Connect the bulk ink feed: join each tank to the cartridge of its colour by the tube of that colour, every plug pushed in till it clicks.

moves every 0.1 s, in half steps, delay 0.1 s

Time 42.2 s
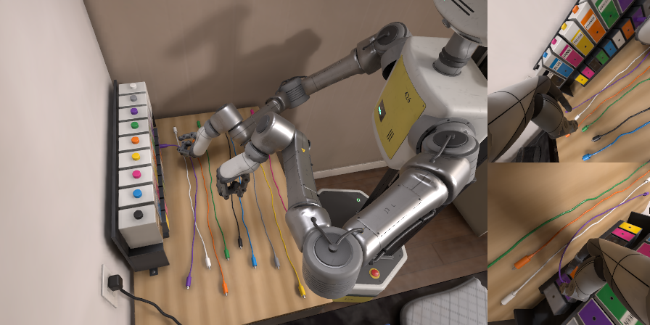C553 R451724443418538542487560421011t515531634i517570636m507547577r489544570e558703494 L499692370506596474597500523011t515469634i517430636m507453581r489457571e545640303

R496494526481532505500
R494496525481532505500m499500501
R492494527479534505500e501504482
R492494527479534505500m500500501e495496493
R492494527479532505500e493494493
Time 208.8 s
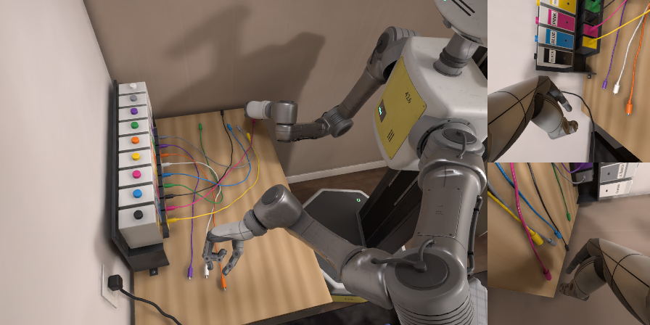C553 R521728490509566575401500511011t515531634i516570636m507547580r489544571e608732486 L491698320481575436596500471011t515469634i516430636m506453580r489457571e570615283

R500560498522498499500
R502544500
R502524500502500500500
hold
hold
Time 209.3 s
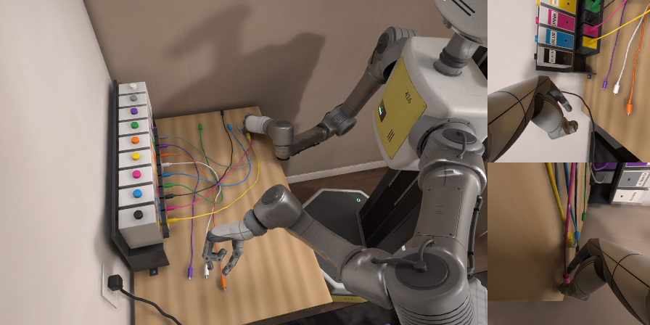C553 R521739490509554584401499511011t515531634i516570636m507547580r489544571e612733488 L491698320481575436596500471011t515469634i516430636m506453580r489457571e570615283

R502500502
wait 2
R502502502t501504500i501496500
Rt501505500i501494500
Ri501494500
Rt501506500i501492500
Rt501506499i501492499
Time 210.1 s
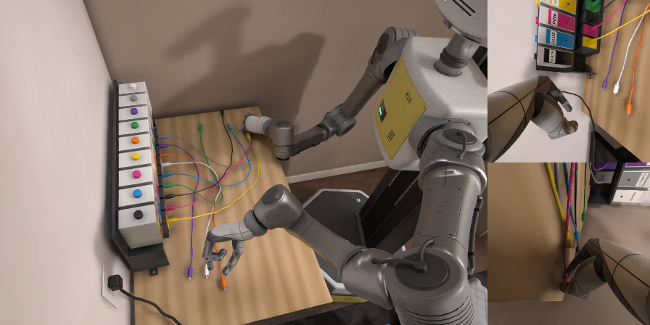C553 R521739489508554584401499510008t516534635i516568636m507547580r489544571e612732488 L491698320481575436596500471011t515469634i516430636m506453580r489457571e570615283

Rt501507499i501490499
Rt501507499i501491499
R502502502t500506498i501492497
R500490500t501516495i503482493m500500498r500500498e492498503
R499474496t503526489i505473487m500500496r500500497e484496500
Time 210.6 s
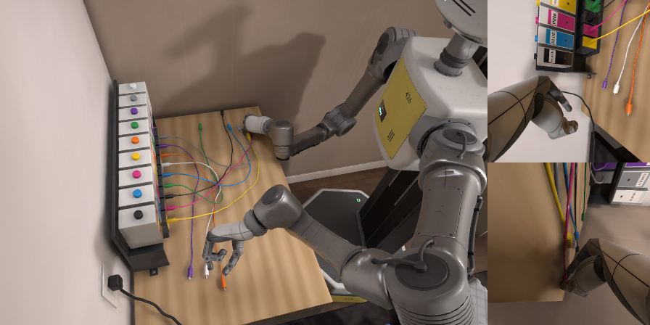C553 R520739489509554584401500510002t516537635i517562637m507547580r489544571e612732488 L491698320481575436596500471011t515469634i516430636m506453580r489457571e570615283

R495450491500498500500t503526489r500500497e475494494
R494434485500494500500t502518494i503482493m500500497r500500497e467494489
R493418481502484498500t501513496i501486495m500500497r500500497e464492495
R492408475505474497500t501513496m500500497r500500497e462490501
R487404464505468495500t501514496m500500497r500501497e455486502
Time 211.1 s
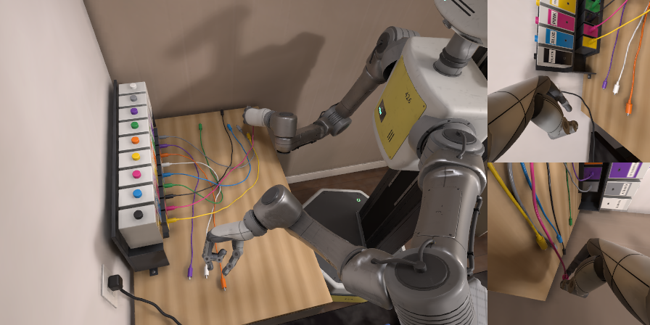C553 R518724486503553584400501503001t516537634i517561636m507548574r489544566e606731487 L491698320481575436596500471011t515469634i516430636m506453580r489457571e570615283

R484410453507464495500t501514496m500500497r500501497e450484495
R482426441507462495500t502517494i503483493m500500497r500501497e451486489
R479440432507462495500t502520493i503480492m500500497
R478454428507462495500t502523492i504478491m500500497r500501498
R476464426505462495500t503525490i505475489m500501498
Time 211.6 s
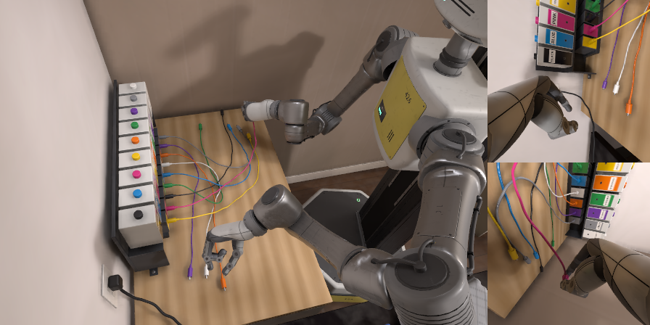C553 R513704471477549584405506471001t516537634i517561636m507548570r489545561e594728485 L491698320481575436596500471011t515469634i516430636m506453580r489457571e570615283

R477474424505462495500t503528488i505473487m500501498r500501499
R476480426505462495500t504529488i506471486
R478484426507460495500t503528488
R478486428505460495500t503528488e471484494
R478488428505462495500t503528488
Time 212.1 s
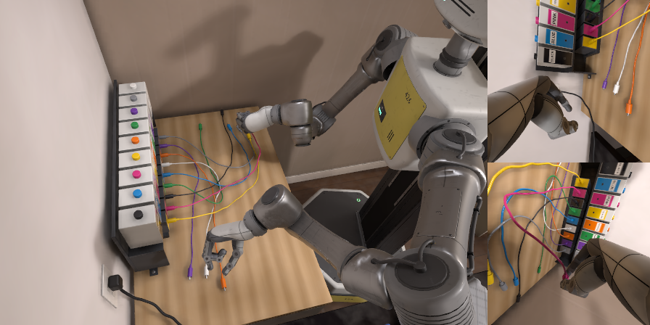C553 R505698451452546575420513441001t516538634i517561636m507549567r489546560e586725480 L491698320481575436596500471011t515469634i516430636m506453580r489457571e570615283

R476490428505462495500t503528488
R476492428505460495500t503528488e453474516
R476492428505460495500t503528488e434460537
R476494430505460495500t503528488e424448548
R474496430505462495500t503528488e425442544
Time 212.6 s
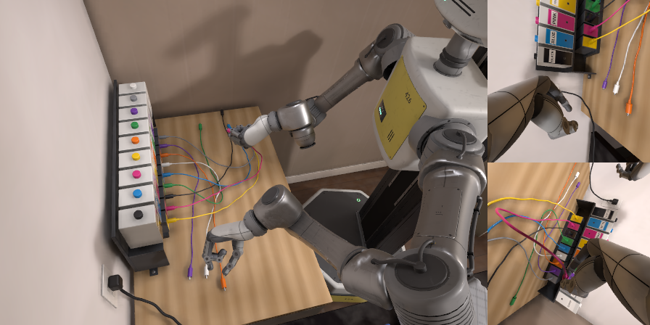C553 R498696431432545558445521419001t516538634i517561636m507549567r489546560e575718482 L491698320481575436596500471011t515469634i516430636m506453580r489457571e570615283

R474496430505462495500t503528488e430440534
R472496429503460492500t503528488e436442525
R468496427503460492500t503528488e446448510
R466496426503460492500t503528488
R462496424505460495500t503528488
